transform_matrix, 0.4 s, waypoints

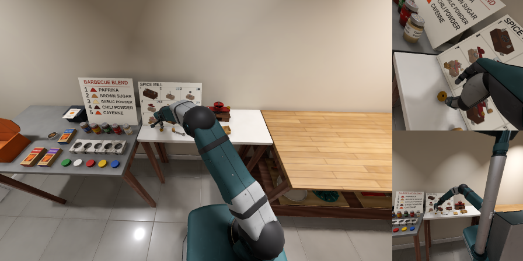R 663 415 67, 9 6 -99, 83 54 11, 23, tips 15 20 124, 15 73 126, 6 43 75. Base. Head 0 49. Camera 18 173 747, 66 0 -75, 0 -100 0
matrix: -0.546 0.833 0.087 0.663 0.837 0.543 0.060 0.415 0.003 0.106 -0.994 0.067; gripper: 0.023; thumb: 0.015 0.020 0.124; index: 0.015 0.073 0.126; middle: 0.006 0.043 0.075
base: 0.000 0.000 0.000
head: 0.002 0.855

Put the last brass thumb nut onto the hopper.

matrix: -0.549 0.836 0.000 0.663 0.836 0.549 0.001 0.416 0.000 0.000 -1.000 0.016; thumb: 0.015 0.021 0.125; middle: 0.006 0.043 0.074
head: 0.001 0.853
